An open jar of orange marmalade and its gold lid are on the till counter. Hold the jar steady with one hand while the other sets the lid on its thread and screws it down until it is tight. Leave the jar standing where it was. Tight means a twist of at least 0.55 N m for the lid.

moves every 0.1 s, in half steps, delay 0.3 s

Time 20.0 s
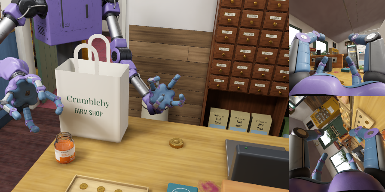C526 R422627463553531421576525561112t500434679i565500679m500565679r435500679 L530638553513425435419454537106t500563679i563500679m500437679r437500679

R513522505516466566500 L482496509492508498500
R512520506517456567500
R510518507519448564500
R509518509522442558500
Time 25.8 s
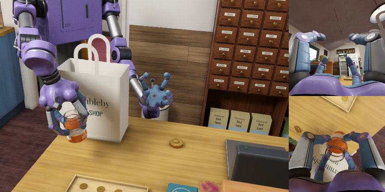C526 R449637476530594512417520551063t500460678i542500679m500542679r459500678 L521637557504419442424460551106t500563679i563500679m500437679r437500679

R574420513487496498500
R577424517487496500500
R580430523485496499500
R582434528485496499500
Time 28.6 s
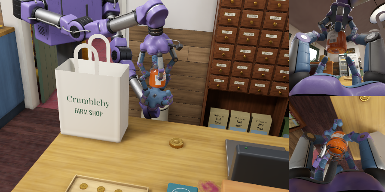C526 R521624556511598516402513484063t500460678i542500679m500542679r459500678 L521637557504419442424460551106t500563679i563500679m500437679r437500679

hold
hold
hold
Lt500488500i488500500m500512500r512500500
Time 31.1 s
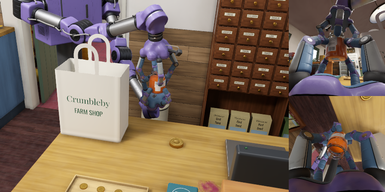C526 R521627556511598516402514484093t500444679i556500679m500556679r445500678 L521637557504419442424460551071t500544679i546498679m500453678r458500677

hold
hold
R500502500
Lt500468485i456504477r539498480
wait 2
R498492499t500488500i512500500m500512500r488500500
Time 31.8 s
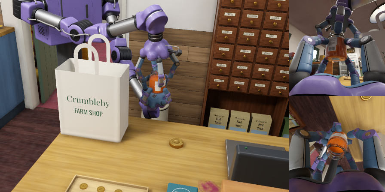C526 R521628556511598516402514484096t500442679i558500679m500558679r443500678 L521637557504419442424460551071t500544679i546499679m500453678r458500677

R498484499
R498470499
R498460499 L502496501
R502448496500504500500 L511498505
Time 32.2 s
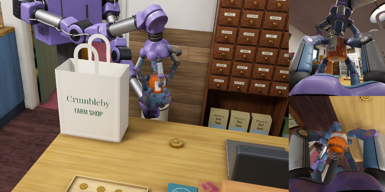C526 R521625556511598516402514484115t500432679i567500679m500567679r433500678 L521637557504419442424460551071t500544679i546499679m501453678r458500677

R505440491498510499500 L522498509500498500500
R514438480493524496500 L540498518500494500500i455504476
R525442468488540492500 L556498526500490500500
R537454449484556487500 L571498536500486500500
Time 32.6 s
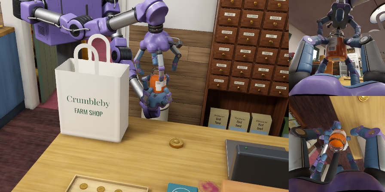C526 R522614554512598514402514490119t500431679i569500679m500569679r431500678 L524637559505419442423460550071t500544679i546499679m501453678r458500677

R544474431480568483500 L579498543500486500500
R545502420477568479500 L582498546500486500500
R543530421475564478500 L583498549500484500500
R538562425476558481500 L580498550500484500500
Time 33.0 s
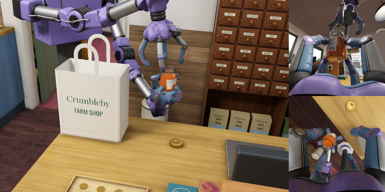C526 R529606544522597498406522524119t500431679i569500679m500569679r431500678 L538637566509419443419460544071t500544679i546499679m501453678r458500677

R534582432476552481500 L577498552499484502500
R532598438475544478500 L568498548499486502500
R530606441473538477500 L557498542500488500500
R525610446469530477500 L541498530500492500500
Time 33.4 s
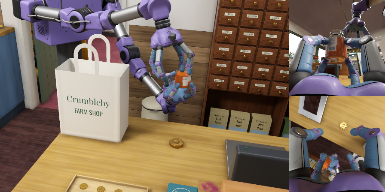C526 R538619525529590468431543559119t500431679i569500679m500569679r431500678 L557637578517419444415460533071t500544679i546499679m501453678r458500677

R522608448464524477500 L526498520
R518606451465518476500 L512496508499498502500
R516598455468510475500 L504496502
R511584465473504473500
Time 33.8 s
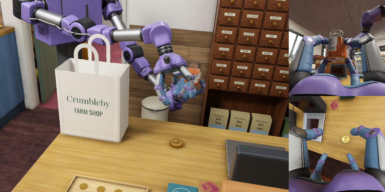C526 R542639514532578446450562561119t500431679i569500679m500569679r431500678 L565637584519419445413460529071t500544679i546499679m501453678r458500677

R506568474481500475500
R501548485488498480500
R500528491491498487500
Lt501468485i455505476
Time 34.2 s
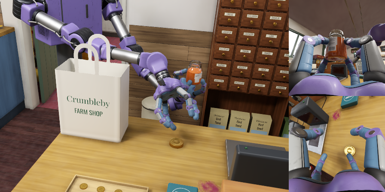C526 R545655505542560432466580550119t500431679i569500679m500569679r431500678 L565637584520419445413459529071t500544679i546499679m501453678r458500677

R500504500499500497500
hold
hold
hold
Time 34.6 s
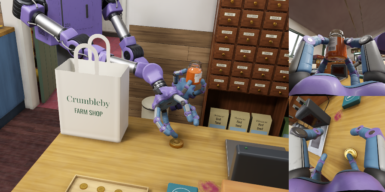C526 R546659504546555430471583547119t500431679i569500679m500569679r431500678 L565637584520419445413459529071t500544679i546499679m501453678r458500677

L500498500
Lt501468485i455505475r538498481
L500496500
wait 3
R500502500
R502506501
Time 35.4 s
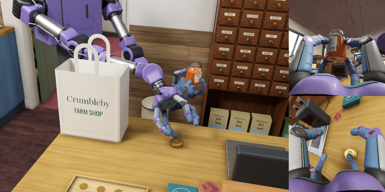C526 R545659504546555430471583547119t500431679i569500679m500569679r431500678 L565637584520419445413459529071t500544679i546499679m501453678r458499677

R502510501
R502510501
R499510502
R500510500
R500512500 Lt501468484i454505474m500544478
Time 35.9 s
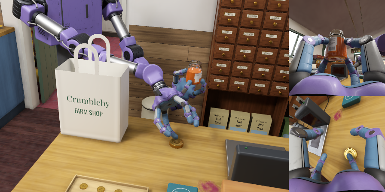C526 R546661504546555430471583547119t500431679i569500679m500569679r431500678 L565637584520419445413459529071t500544679i546499679m501453678r458499677

R500510500
R500508500501498498500
R500512500
R500500500500500500500m500502500 L500500500
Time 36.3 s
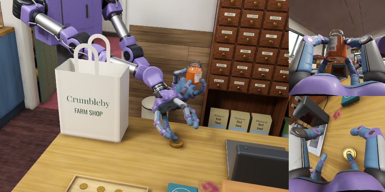C526 R546663504546555430471583547118t500431679i569500679m500569679r431500678 L565637584520419445413459529071t500544679i546499679m501453678r458499677

Rm499504500
Rm499504500
hold
R500500500 Lt501468485m499544478r537498482
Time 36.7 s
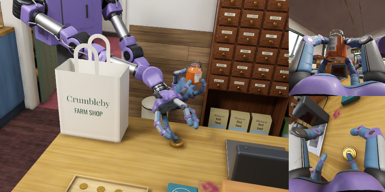C526 R546663504546556431471583547118t500431679i569500679m500568679r431500678 L565637585520419445413459529071t500544679i546499679m501453678r458499677

hold
Rm500503501
R497502501502500501500
R494506508506500505500
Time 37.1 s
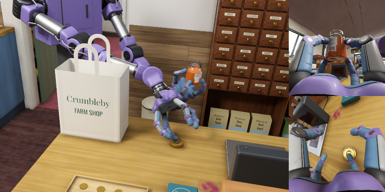C526 R546663504546555431471583547119t500431679i569500679m500569678r431500678 L565637585520419445413459529071t500544679i546499678m501453678r458499677

R488510519512500513500
R484512532519498521500
R478514547524494528500m501506500
R478514556527490532500m501508500 Lt501468484i453506473r537497482
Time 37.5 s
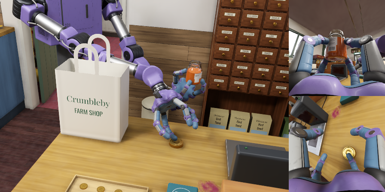C526 R545664506544561433467580551117t500431679i569500679m500567679r431500678 L565637585520419445413459529071t500544679i546499678m500453678r458499677

R479518559525484531500m500509500
R479514554523480530500m500503500 Lt501468485
R478514556524478528500m500498500 Lt501468485i454506474
R481510555524476523500
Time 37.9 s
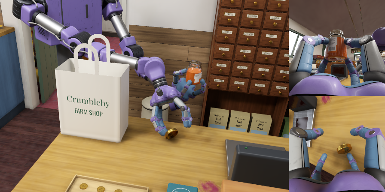C526 R539668520532581451445558560123t500431679i569500679m500573679r431500678 L565637585520419445413459529071t500544679i546499678m501453678r458499677

R480514557523474521500
R479512554521472520500
R481510551522472518500
R484508545520476514500
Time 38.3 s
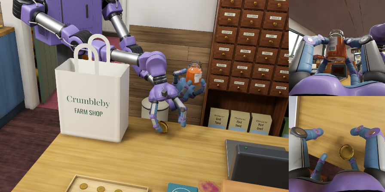C526 R535672533524592470426537556121t500431679i569500679m500571679r431500678 L565637585520419445413459529071t500544679i546499678m501453678r458499677

R486504536514482512500
R489504526512486508500
R494502517507490504500
R495498509504496502500 Lt501468485i453506473r536497483
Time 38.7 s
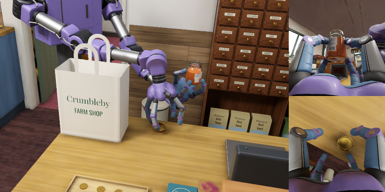C526 R532674542519597485414523546121t500431679i569500679m500571679r431500678 L565637585520419445413459529071t500544679i546499678m501453678r458499677

R498490504 Lt501468485
R498482499502500501500 Lt501468485
R498482499 Lt501468485
R494488504501500503500 Lt501468485
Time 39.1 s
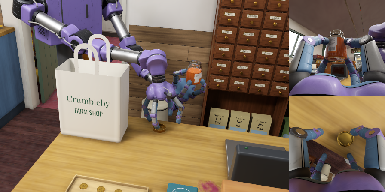C526 R531673544518598489413521544121t500431679i569500679m500571679r431500678 L565637585520419445413459529071t500544679i546499678m501453678r458499677

R481500511504500506500 Lt501468485
R465510516509500513500 Lt501468485
R449514521512500520500 Lt501468485
R444514526514500521500 Lt501468485
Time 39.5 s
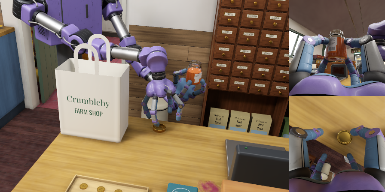C526 R529671545516598490412518544121t500431679i569500679m500571679r431500678 L565637585520419445413459529071t500544679i546499678m501453678r458499677

R452514523512500517500 Lt501468485
R469508513507500513500 Lt501468485
Lt501468485
Lt501468485
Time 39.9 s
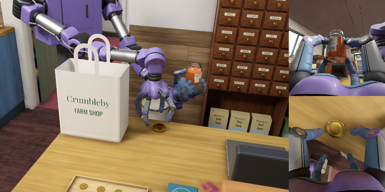C526 R518674550503600498411503545120t500431679i569500679m500571679r431500678 L565637585520419445413459529071t500544679i546499678m501453678r458499677

Lt501468485
Lt501468485
Rt500497501i503500501m500502500r497500501 Lt501468485
Rt500481501i519500500m500518500r481500501 Lt501468485r535497484
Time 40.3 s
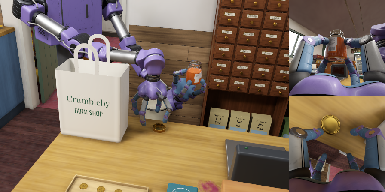C526 R516674551500600500411500545120t500431679i569500679m500571679r431500678 L565637585520419445413459529071t500544679i546499678m501453678r458499677

Rt500459495i543500495m500543495r457500495 Lt501468485
Rt500446485i558500486m500555487r442500486 Lt501468485
Rt500454481i551500482m500550482r449500482 Lt501468485
Rt500473486 Lt501468485
Rt500487492 Lt501468485
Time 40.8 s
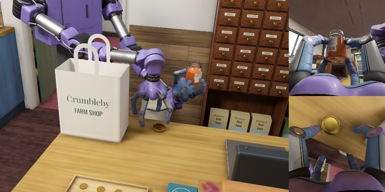C526 R516674551500600500411500545178t500401678i598500678m500598678r403500678 L565637585520419445413459529071t500544679i546499678m500453678r457499677

Lt501468485
Rt500494494r499500499 Lt501468485
R499500502t500499498i488500509r512500509 Lt501468485
Rt500500499i483500510r517500510 Lt502468485
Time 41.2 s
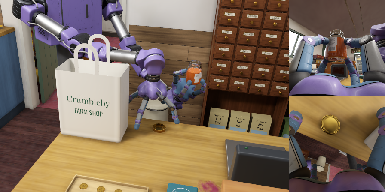C526 R516674551500600500411500545195t500366664i638500662m500637662r362500662 L565637585520419445413459529071t500544679i546499678m500453678r457499677

Ri483500510r517500510 Lt502468485
Ri483500509r517500509 Lt502468485
Ri482500508r518500508 Lt502468485
Ri482500507r518500507 Lt502468485
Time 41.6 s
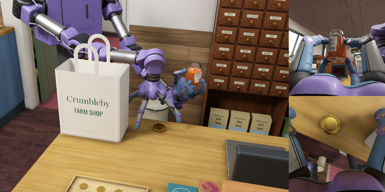C526 R516674551500600500411500545195t500363659i626500670m500638662r374500670 L565637585520419445413459529071t500544679i546499678m500453678r457499677

Ri482500506r518500506 Lt502468485m499544479
Ri482500505r518500505 Lt502468485
Ri481500504r519500504 Lt502468485
Ri481500503r519500503 Lt502468485
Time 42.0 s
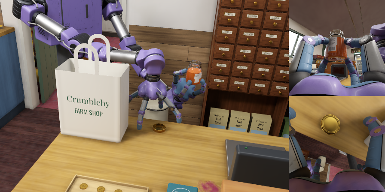C526 R516674551500600500411500545195t500363659i603500680m500638662r397500680 L565637585520419445413459529071t500544679i546499678m500453678r457499677

Ri481500502r519500502 Lt502468485
Ri481500501r519500501 Lt502468485
Ri481500500r519500500 Lt502468485i453506472
R501500498500504500500i484500499r515500499 Lt502468485
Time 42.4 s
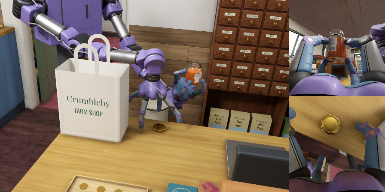C526 R516674551500600500411500545195t500363659i581500684m500638662r419500684 L565637585520419445413459529071t500544679i546499678m500453678r457499678

R504500493496510498500i488500498r512500498 Lt502468485
R510498485494522495500i492500498r508500498 Lt502468485i454506474
R518498478489538490500i493500498r507500498 Lt502468485r534497485
R523498469487550486500i494500497r506500497 Lt502468485i454506473
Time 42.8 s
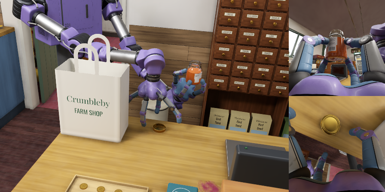C526 R516674550500600500412500547195t500363659i562500684m500638662r438500684 L565637585520419445413459529071t500544679i546499678m500453678r457499678

R527500464483558485500i495500497r506500497 Lt502468485
R528502463481558484500i496500498 Lt502468485
R526506471485548486500r502500499 Lt502468485i453506473
R517510480489532490500 Lt502468485
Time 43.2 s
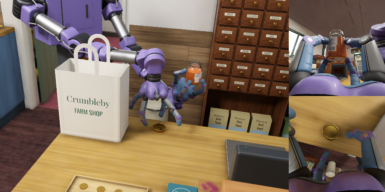C526 R521674545506599491431511571195t500363659i553500681m500638662r447500681 L565637585520419445413459529071t500544679i546499678m500453678r457499678

R511510488494516495500 Lt502468485
R505510496497506496500 Lt502468485i454506473
Lt502468485
R500502500 Lt502468485
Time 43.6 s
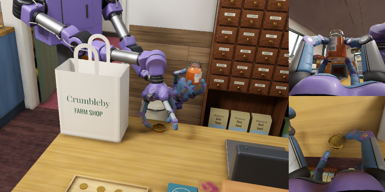C526 R525676538510597478458524588195t500363659i550500679m500638662r449500679 L565637585520419445413459529071t500544679i546499678m500453678r457499678

Lt502468485
Lt502468485
R500502500 Lt502468485
R500506500 Lt502468485
R501508498 Lt502468485
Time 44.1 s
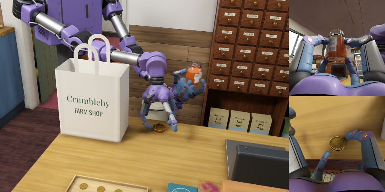C526 R526676538510597478459524588195t500363659i550500679m500638662r449500679 L565637585520419445413459529071t500544679i546499678m500453678r457499678

R501508498 Lt502468485
R499508497 Lt502469485
R498508499 Lt502469485i453507472
R500510500 Lt502468485
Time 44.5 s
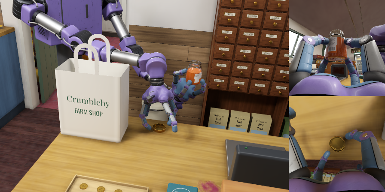C526 R526678538510597478459524588195t500363659i550500679m500638662r449500679 L565637585520419445413459529071t500544679i546499678m500453678r457499678

R500510500 Lt502468485i454507473
R500500500i499499499r501500499 L500500500t502468485m500543479
Lt502468485
Rr501499500 Lt502468485
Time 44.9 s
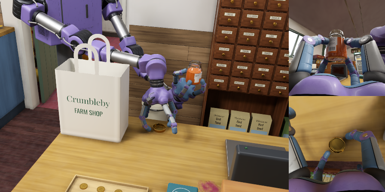C526 R526679538510597478459525588195t500363659i550501679m500638662r450500679 L565637585520419445413459529071t500544679i546499678m500453678r457499678

Lt502469485
Rr500500501 Lt502469485
Lt502468485
Ri497500501r503500501 Lt502468485
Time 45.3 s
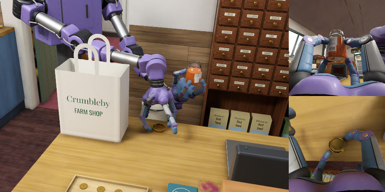C526 R526679538511597478459524588195t500363659i549500678m500638662r451500679 L565638585520419445413459529071t500544679i546499678m500453678r457499678

Rr503500501 Lt502468485
Ri497500501 Lt502469485
Ri497500501r503501501 Lt502469485
Ri496500501r503501501 Lt502469485r533497485
Ri496500500r504502500 Lt502468485
Ri495500500r505502500 Lt502468485
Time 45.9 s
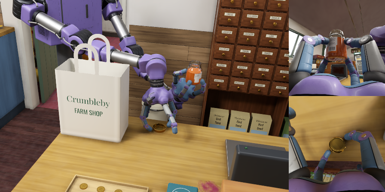C526 R526679538511597478459525588195t500363659i546500679m500638662r453500680 L565638585520419445413459529071t500544679i546499678m500453678r457499678

Ri494500499 Lt502469485
Rr503501500 Lt502469485
Lt502469485
Lt502469485i453507472
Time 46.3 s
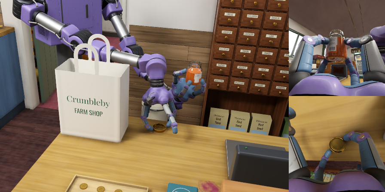C526 R526679538511597478459525588195t500363659i541500680m500638662r457501681 L565638585520419445413459529071t500544679i546499678m500453678r457499678

Lt502469485
Lt502469485
R497502501500500500500 Lt502469485i454507473
R498504499502500496500 Lt502469485
R498504499 Lt502469485
